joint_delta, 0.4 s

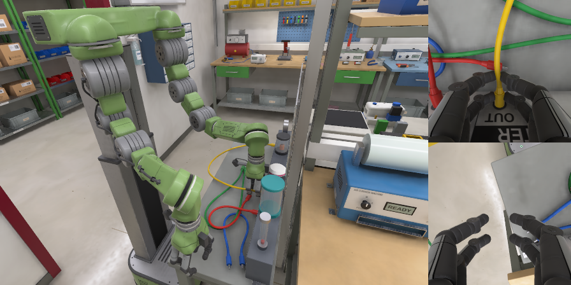R joints 31 -20 81 43 132 132 27, 434 -412 99, -1 0 -100, 29 96 0, 31, tips 18 -23 146, 18 23 146, -18 23 146, -18 -23 147. L joints -29 19 23 62 133 128 72, 526 -44 45, 3 0 -100, 2 100 0, 0, tips 18 5 146, 18 -11 146, -18 -12 145, -18 13 145. Torso joints 814. Base. Camera 636 -713 681, -33 79 -52, 93 35 -5

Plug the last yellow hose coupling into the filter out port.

R489493495519499499541499t500500500i500500500m500500500r500500500 L500498501502499501500500t500476482i500539471m500536475r500463475 B500500500
